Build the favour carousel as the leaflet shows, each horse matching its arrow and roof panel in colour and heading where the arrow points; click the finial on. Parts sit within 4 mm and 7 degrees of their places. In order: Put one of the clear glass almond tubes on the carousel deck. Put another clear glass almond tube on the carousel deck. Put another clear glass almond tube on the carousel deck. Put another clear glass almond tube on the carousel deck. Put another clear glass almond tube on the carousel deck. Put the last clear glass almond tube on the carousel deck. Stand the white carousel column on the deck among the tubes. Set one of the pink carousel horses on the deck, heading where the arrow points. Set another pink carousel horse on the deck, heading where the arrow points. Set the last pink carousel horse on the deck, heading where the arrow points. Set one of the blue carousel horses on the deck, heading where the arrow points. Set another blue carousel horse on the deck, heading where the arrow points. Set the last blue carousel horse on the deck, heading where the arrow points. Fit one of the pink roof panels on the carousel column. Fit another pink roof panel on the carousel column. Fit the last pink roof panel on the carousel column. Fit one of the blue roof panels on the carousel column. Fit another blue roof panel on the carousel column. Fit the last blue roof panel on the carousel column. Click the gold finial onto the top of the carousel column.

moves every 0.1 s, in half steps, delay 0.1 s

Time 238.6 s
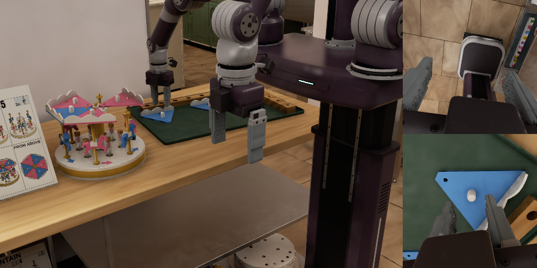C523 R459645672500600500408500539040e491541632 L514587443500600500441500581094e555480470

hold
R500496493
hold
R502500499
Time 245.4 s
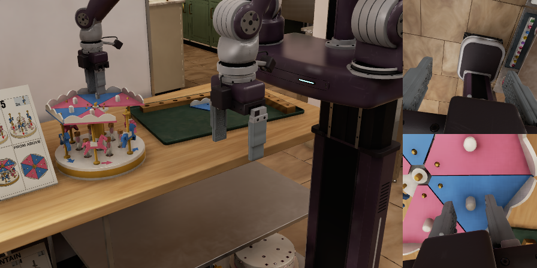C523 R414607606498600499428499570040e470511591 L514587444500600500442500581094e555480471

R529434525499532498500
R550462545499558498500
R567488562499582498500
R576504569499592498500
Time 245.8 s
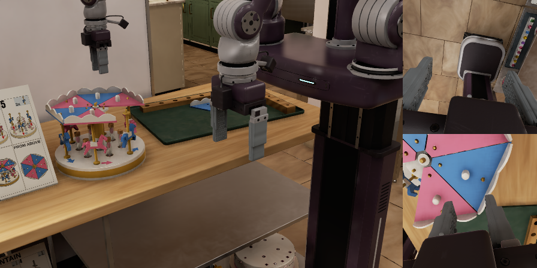C523 R420593611498600500449499586040e477500593 L514587444500600500442500581094e555480471

R580514571501596497500
R580526571501598497500
R580536571501598497500
R580544571501598497500
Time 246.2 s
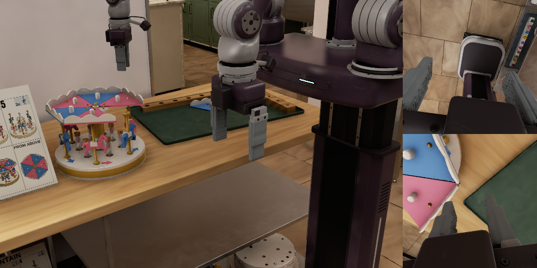C523 R436597627499600500518500598040e484496602 L514587444500600500442500581094e555480471

R580550571500598500500
R580554571500596500500
R580554571501596497500
R580554571501598497500
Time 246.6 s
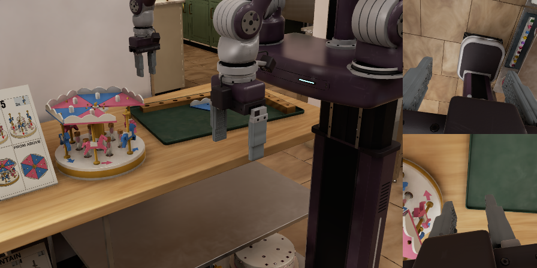C523 R452608643499600499580501560040e490500613 L514587444500600500441500581094e555480470

R580554571502596499500
R580554571502596499500
R580554571502598499500
R578554572502596499500
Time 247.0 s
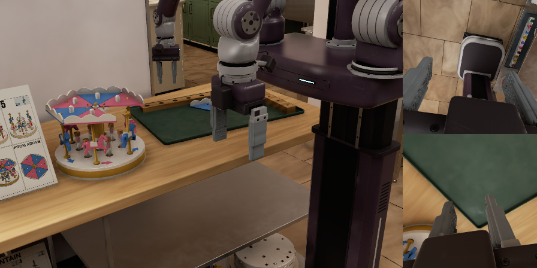C523 R469620659500600499600500491040e496509626 L514587444500600500442500581094e555480470

R578556572502596499500
R578556572502598499500
R580554571502598499500
R578550572502596499500
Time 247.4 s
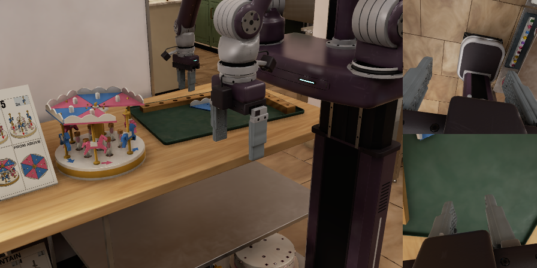C523 R486633675500600498567499426040e506522637 L514587444500600500442500581094e555480470

R577548571502596499500
R571540565503588498500
R561528557503576498500
R541516538502552499500
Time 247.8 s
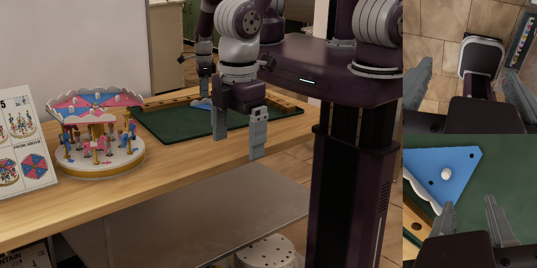C523 R500642689499600498510498401040e516536645 L514587444500600500442500581094e555480470

R520508518502526499500
R509502507502510499500
hold
hold
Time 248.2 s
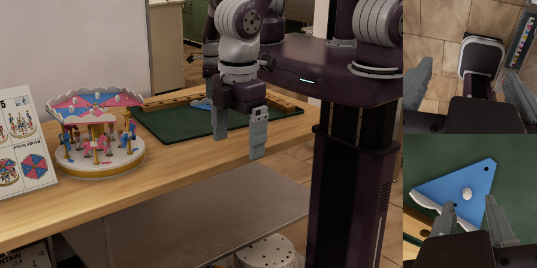C523 R508646696499600499477498403040e520542647 L514587444500600500441500581094e555480470

hold
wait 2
R499498498
hold
R499498498
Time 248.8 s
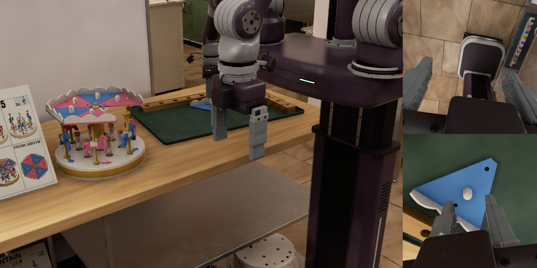C523 R507646697500600499477499403040e520542647 L514587444500600500442500581094e555480470

hold
hold
R503510501502500499500
R504526502502498499500
R504538502503498501500
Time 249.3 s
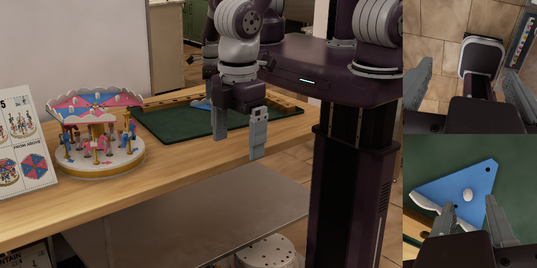C523 R508648697500600499477500403040e520543647 L514587444500600500442500581094e555480470

R504544502503498501488
R503536501
R500520500
R501508497
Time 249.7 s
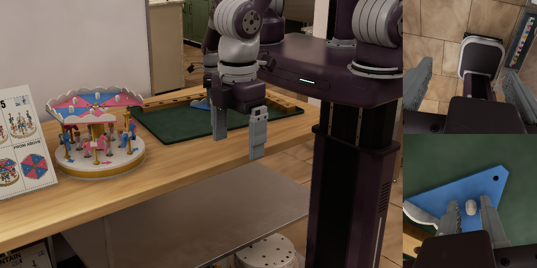C523 R508656698500600500479500402028e520552647 L514587444500600500442500581094e555480470

hold
hold
R502498499500500500479
hold
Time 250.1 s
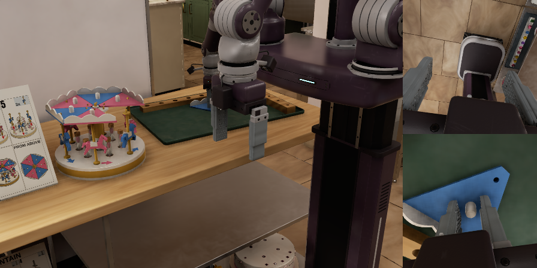C523 R508657697500600500479500402028e520554647 L514587444500600500441500581094e555480470

hold
hold
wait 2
R499486498
R499468498
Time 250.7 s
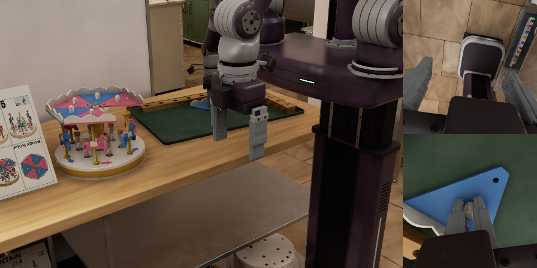C523 R508657697500600500479500402013e520554647 L514587444500600500442500581094e555480470

R500436496500498500500
R497406490500492500500
R482390469500474500500
R466388443497450499500
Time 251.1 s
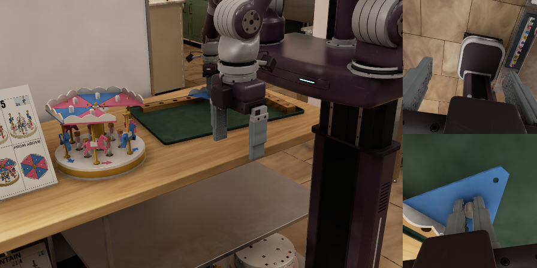C523 R507641696500600502484502401013e520539647 L514587444500600500441500581094e555480470

R449386418497428499500
R440386403497412499500
R435388394496404498500
R434396393495402499500
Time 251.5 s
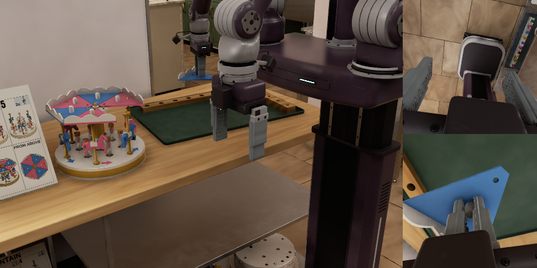C523 R495617678499600503540503408013e514510637 L514587444500600500441500581094e555480470

R434418393495402499500
R433444395497402499500
R433472395497402499500
R435490394496402500500
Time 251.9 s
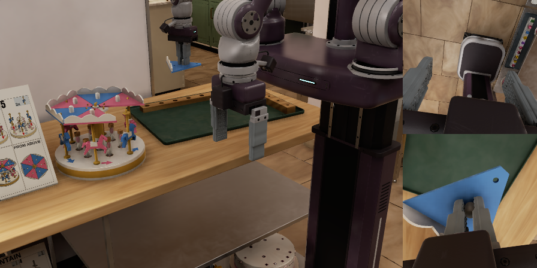C523 R481602655500600502592501460013e507492620 L514587444500600500441500581094e555480470

R436498396496402500500
R435498394497402499500
R435498394498402501500
R435498394498402501500
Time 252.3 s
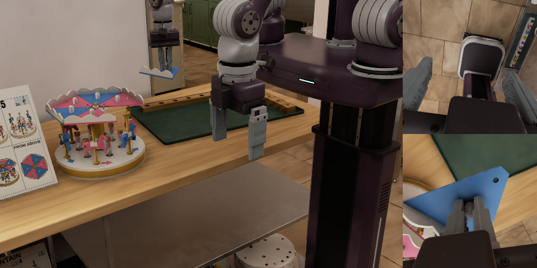C523 R466601632501600501595499532013e499488607 L514587444500600500442500581094e555480471

R434498397498402501500
R434498397497402499500
R433498395496402500500
R435498394497402502500
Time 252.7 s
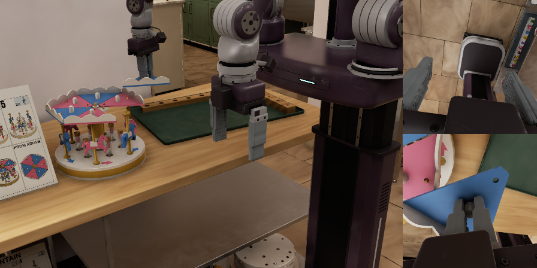C523 R451601609501600501548498588013e491489594 L514587444500600500442500581094e555480471

R436498396498404501500
R437502398498404501500
R446516413498418501500
R459532434498438501500
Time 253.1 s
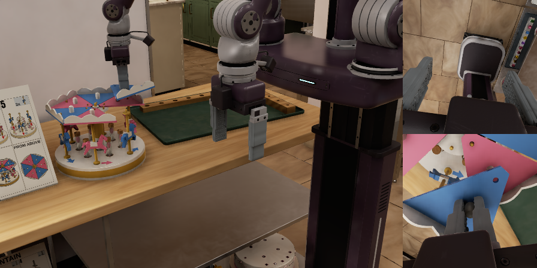C523 R437602587501600502479499598013e483492581 L514587444500600500442500581094e555480471

R477536460497462502500
R493532483498484501500
R500518496
hold
